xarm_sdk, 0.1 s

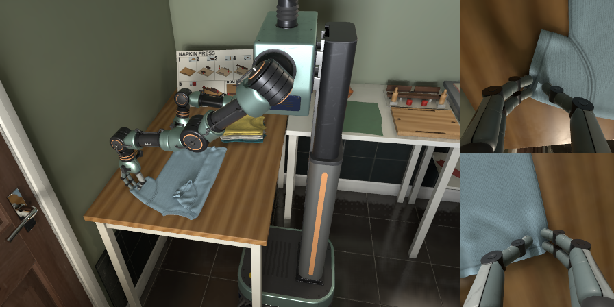R 528 -141 799, 13 20 -97, 96 -25 8, 13, tips 0 -16 145, 12 14 147, -12 15 146. L 621 156 798, 2 -3 -100, -97 25 -3, 14, tips 0 16 145, 12 -15 146, -12 -15 146. Base. Camera -28 1102 1740, 20 -77 -60, -98 -21 -5
right.set_servo_cartesian([527.9, -140.8, 799.1, 175.5, -12.9, 76.3])
right.set_gripper_position(87)
right.move_thumb(0.0, -15.6, 145.1)
right.move_index(11.5, 13.7, 146.6)
right.move_middle(-11.5, 15.0, 146.4)
left.set_servo_cartesian([621.5, 155.6, 798.0, -178.4, -1.5, -104.4])
left.set_gripper_position(91)
left.move_thumb(0.0, 15.7, 145.0)
left.move_index(11.5, -15.0, 146.4)
left.move_middle(-11.5, -14.8, 146.4)
base.move(0.0, 0.0, 0.0)

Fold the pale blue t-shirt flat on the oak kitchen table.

right.set_servo_cartesian([524.4, -140.3, 796.1, 175.5, -12.9, 76.3])
right.set_gripper_position(31)
right.move_thumb(0.0, -12.3, 145.3)
right.move_index(11.5, 8.7, 146.6)
right.move_middle(-11.5, 10.8, 146.5)
left.set_servo_cartesian([618.3, 156.2, 794.3, -178.4, -1.5, -104.4])
left.set_gripper_position(40)
left.move_thumb(0.0, 12.7, 145.1)
left.move_index(11.5, -11.5, 146.4)
left.move_middle(-11.5, -9.8, 146.4)
base.move(0.1, 0.0, 0.0)
